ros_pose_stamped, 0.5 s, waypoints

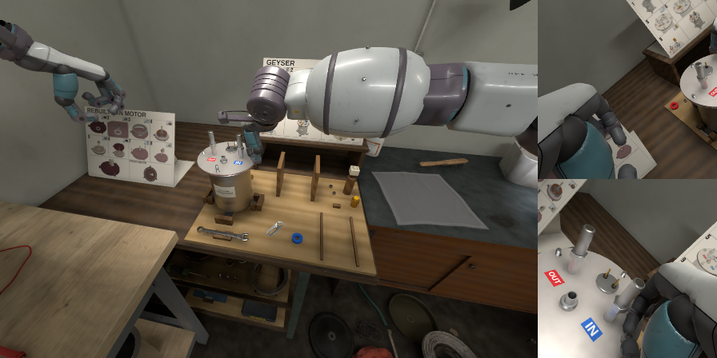R 738 163 225, 0 1 -100, 91 41 1, 1, tips 22 40 133, 29 68 136, 9 54 80. L 632 515 370, 0 1 -100, -98 20 0, 16, tips 24 -33 133, 26 -83 135, 8 -55 93. Base. Head 11 40. Camera 226 16 578, 76 14 -64, 19 -98 0
right_pose: {position: {x: 0.7376, y: 0.1626, z: 0.2254}, orientation: {x: -0.545, y: -0.838, z: -0.006, w: 0.004}}
right_gripper: {position: 0.0007}
right_thumb: {thumb_x: 0.0223, thumb_y: 0.0398, thumb_z: 0.1335}
right_index: {index_x: 0.0291, index_y: 0.0677, index_z: 0.1357}
right_middle: {middle_x: 0.0087, middle_y: 0.0542, middle_z: 0.0796}
left_pose: {position: {x: 0.6323, y: 0.5146, z: 0.3697}, orientation: {x: -0.632, y: 0.775, z: 0.002, w: 0.003}}
left_gripper: {position: 0.0156}
left_thumb: {thumb_x: 0.0240, thumb_y: -0.0330, thumb_z: 0.1329}
left_index: {index_x: 0.0255, index_y: -0.0835, index_z: 0.1351}
left_middle: {middle_x: 0.0084, middle_y: -0.0545, middle_z: 0.0931}
base: {forward: 0.0000, left: 0.0000, turn_left: 0.000}
head: {pan: 0.189, tilt: 0.694}

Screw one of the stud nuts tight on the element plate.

right_pose: {position: {x: 0.7375, y: 0.1603, z: 0.2232}, orientation: {x: -0.676, y: -0.737, z: -0.004, w: 0.000}}
right_gripper: {position: 0.0000}
right_thumb: {thumb_x: 0.0259, thumb_y: 0.0565, thumb_z: 0.1253}
right_index: {index_x: 0.0303, index_y: 0.0527, index_z: 0.1262}
right_middle: {middle_x: 0.0087, middle_y: 0.0562, middle_z: 0.0790}
left_pose: {position: {x: 0.6329, y: 0.5144, z: 0.3696}, orientation: {x: -0.632, y: 0.775, z: 0.002, w: 0.003}}
left_gripper: {position: 0.0154}
left_thumb: {thumb_x: 0.0244, thumb_y: -0.0337, thumb_z: 0.1323}
left_index: {index_x: 0.0257, index_y: -0.0834, index_z: 0.1349}
left_middle: {middle_x: 0.0083, middle_y: -0.0545, middle_z: 0.0933}
